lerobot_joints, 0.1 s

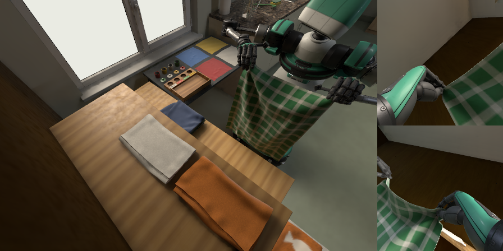R joints 106 72 -80 123 14 -16 84, 559 -119 491, 74 53 -43, 35 24 91, 0, tips 16 52 123, 22 63 126, 3 45 125, -13 47 121, -28 49 109. L joints 81 71 -65 128 -40 -47 98, 567 188 514, 100 -7 1, 2 21 -98, 0, tips 13 -49 122, 22 -52 126, 2 -51 127, -12 -47 122, -28 -49 109. Torso joints 223. Base. Camera 1170 137 949, -39 -43 -81, -69 73 -6
{"right_j1.pos": 105.6, "right_j2.pos": 72.3, "right_j3.pos": -79.7, "right_j4.pos": 122.7, "right_j5.pos": 13.8, "right_j6.pos": -16.3, "right_j7.pos": 84.2, "right_grip.pos": 0, "right_thumb_x.pos": 16.4, "right_thumb_y.pos": 52.4, "right_thumb_z.pos": 122.8, "right_index_x.pos": 21.8, "right_index_y.pos": 63.0, "right_index_z.pos": 125.9, "right_middle_x.pos": 3.4, "right_middle_y.pos": 44.8, "right_middle_z.pos": 124.5, "right_ring_x.pos": -12.7, "right_ring_y.pos": 46.7, "right_ring_z.pos": 121.5, "right_little_x.pos": -27.7, "right_little_y.pos": 49.4, "right_little_z.pos": 109.3, "left_j1.pos": 81.3, "left_j2.pos": 71.3, "left_j3.pos": -65.0, "left_j4.pos": 128.3, "left_j5.pos": -40.3, "left_j6.pos": -46.6, "left_j7.pos": 97.9, "left_grip.pos": 0, "left_thumb_x.pos": 12.7, "left_thumb_y.pos": -48.8, "left_thumb_z.pos": 121.9, "left_index_x.pos": 21.8, "left_index_y.pos": -51.8, "left_index_z.pos": 126.1, "left_middle_x.pos": 2.5, "left_middle_y.pos": -50.5, "left_middle_z.pos": 127.5, "left_ring_x.pos": -12.3, "left_ring_y.pos": -46.6, "left_ring_z.pos": 121.7, "left_little_x.pos": -28.0, "left_little_y.pos": -49.2, "left_little_z.pos": 109.0, "t1.pos": 223.5, "forward.pos": 0.0, "left.pos": 0.0, "turn_left.pos": 0.0}

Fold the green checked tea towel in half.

{"right_j1.pos": 105.6, "right_j2.pos": 72.9, "right_j3.pos": -79.5, "right_j4.pos": 123.4, "right_j5.pos": 13.9, "right_j6.pos": -16.4, "right_j7.pos": 84.3, "right_grip.pos": 0, "right_thumb_x.pos": 17.6, "right_thumb_y.pos": 67.3, "right_thumb_z.pos": 115.8, "right_index_x.pos": 20.3, "right_index_y.pos": 49.0, "right_index_z.pos": 121.1, "right_middle_x.pos": 4.5, "right_middle_y.pos": 40.2, "right_middle_z.pos": 121.6, "right_ring_x.pos": -12.7, "right_ring_y.pos": 46.6, "right_ring_z.pos": 121.5, "right_little_x.pos": -27.7, "right_little_y.pos": 49.3, "right_little_z.pos": 109.3, "left_j1.pos": 81.2, "left_j2.pos": 71.8, "left_j3.pos": -64.9, "left_j4.pos": 128.9, "left_j5.pos": -40.2, "left_j6.pos": -46.8, "left_j7.pos": 97.9, "left_grip.pos": 0, "left_thumb_x.pos": 16.6, "left_thumb_y.pos": -61.8, "left_thumb_z.pos": 116.2, "left_index_x.pos": 19.6, "left_index_y.pos": -37.0, "left_index_z.pos": 120.1, "left_middle_x.pos": 4.7, "left_middle_y.pos": -40.6, "left_middle_z.pos": 122.1, "left_ring_x.pos": -12.3, "left_ring_y.pos": -46.6, "left_ring_z.pos": 121.8, "left_little_x.pos": -27.9, "left_little_y.pos": -49.9, "left_little_z.pos": 109.0, "t1.pos": 223.5, "forward.pos": -0.2, "left.pos": 0.0, "turn_left.pos": 0.0}
